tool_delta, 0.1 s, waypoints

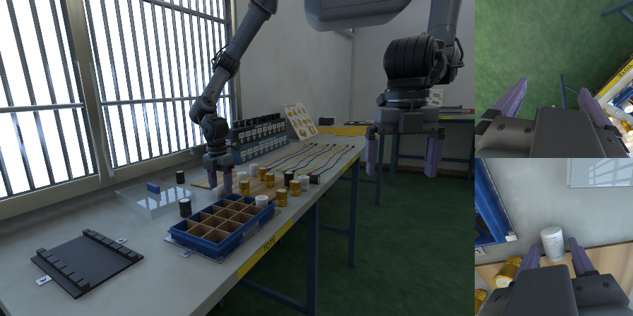R -74 309 840, 2 100 1, -81 1 58, 54. L 313 162 496, 0 100 0, -96 0 27, 94. Base. Camera 332, -1 24 97, 100 6 0

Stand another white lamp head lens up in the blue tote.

R497500501500514500500 L500500501 B500500500
